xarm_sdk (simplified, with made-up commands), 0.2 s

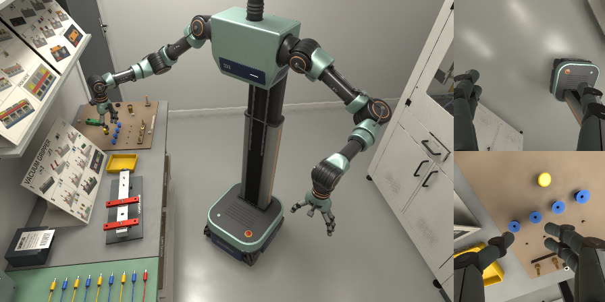R 446 -588 115, -3 -1 -100, -94 -35 3, 40, tips 0 -29 145, 12 28 146, -12 28 146. L 379 502 138, 0 0 -100, 0 -100 0, 126, tips 0 75 145, 12 -74 147, -12 -74 147. Base. Camera 1087 638 1046, -60 -44 -66, -60 80 1
right.set_servo_cartesian([446.0, -587.7, 114.6, 178.3, 0.3, -69.8])
right.set_gripper_position(269)
right.move_thumb(0.0, -29.1, 145.4)
right.move_index(11.5, 28.0, 146.3)
right.move_middle(-11.5, 28.0, 146.5)
left.set_servo_cartesian([378.9, 501.6, 138.2, 180.0, 0.2, 0.0])
left.set_gripper_position(850)
left.move_thumb(0.0, 75.1, 145.4)
left.move_index(11.5, -74.1, 146.5)
left.move_middle(-11.5, -74.1, 146.5)
base.move(0.0, 0.0, 0.0)

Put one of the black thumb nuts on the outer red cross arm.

right.set_servo_cartesian([445.2, -588.1, 114.7, 178.3, 0.2, -69.8])
right.set_gripper_position(267)
right.move_thumb(0.0, -28.7, 145.4)
right.move_index(11.5, 28.1, 146.3)
right.move_middle(-11.5, 28.1, 146.4)
left.set_servo_cartesian([378.1, 501.2, 138.9, 180.0, 0.1, 0.0])
base.move(-17.5, -29.4, -6.4)
